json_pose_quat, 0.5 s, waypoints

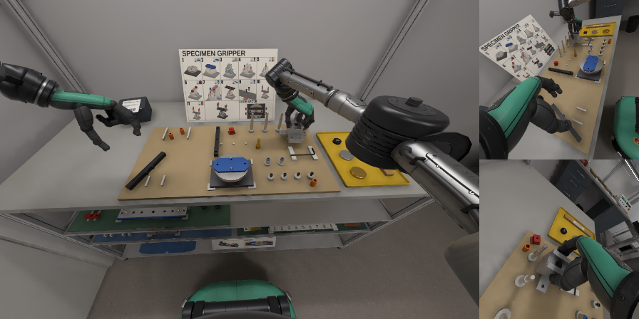R 656 -255 80, 0 -1 -100, -9 -100 1, 38, tips 15 20 124, 24 73 125, 6 73 125, -10 41 57, -22 42 51. L 481 285 184, -24 -24 -94, -70 71 0, 62, tips 15 -8 125, 24 -85 125, 6 -85 125, -10 -40 66, -21 -39 60. Base. Head -3 40. Camera 147 -5 457, 67 -4 -74, -5 -100 1
{"right": {"position": [0.656, -0.255, 0.080], "rotation": [0.003, 0.999, -0.044, -0.001], "gripper": 0.038, "thumb": [0.015, 0.020, 0.124], "index": [0.024, 0.073, 0.125], "middle": [0.006, 0.073, 0.125], "ring": [-0.010, 0.041, 0.057], "little": [-0.022, 0.042, 0.051]}, "left": {"position": [0.481, 0.285, 0.184], "rotation": [0.158, 0.374, -0.911, 0.067], "gripper": 0.062, "thumb": [0.015, -0.008, 0.125], "index": [0.024, -0.085, 0.125], "middle": [0.006, -0.085, 0.125], "ring": [-0.010, -0.040, 0.066], "little": [-0.021, -0.039, 0.060]}, "base": [0.000, 0.000, 0.000], "head": [-0.052, 0.696]}

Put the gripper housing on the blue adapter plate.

{"right": {"position": [0.618, -0.199, 0.120], "rotation": [-0.001, 0.999, -0.038, 0.001], "gripper": 0.023, "thumb": [0.018, 0.055, 0.113], "index": [0.022, 0.055, 0.121], "middle": [0.005, 0.056, 0.119], "ring": [-0.011, 0.041, 0.057], "little": [-0.021, 0.042, 0.051]}, "left": {"position": [0.480, 0.285, 0.184], "ring": [-0.010, -0.040, 0.065]}}
